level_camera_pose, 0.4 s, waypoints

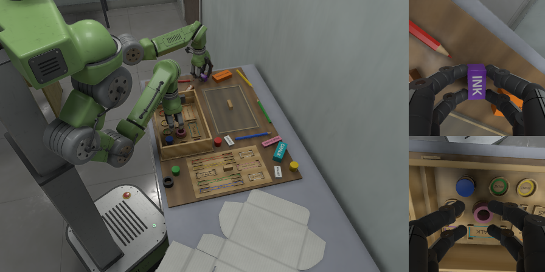R -120 864 840, 2 100 1, -32 0 95, 28, tips 19 -22 147, 18 22 147, -18 22 147, -18 -22 147. L -9 924 1233, 9 99 10, 67 -14 73, 18, tips 19 16 147, 18 -18 147, -18 -17 146, -18 17 146. Base. Camera 964, 0 74 67, 100 0 0
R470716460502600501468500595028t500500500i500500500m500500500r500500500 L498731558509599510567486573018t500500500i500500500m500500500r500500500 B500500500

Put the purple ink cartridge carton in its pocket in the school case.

R487709476501600501452499587027m500499500 L497718549511599510571485569004t500489496i500517493m500515495r500486495
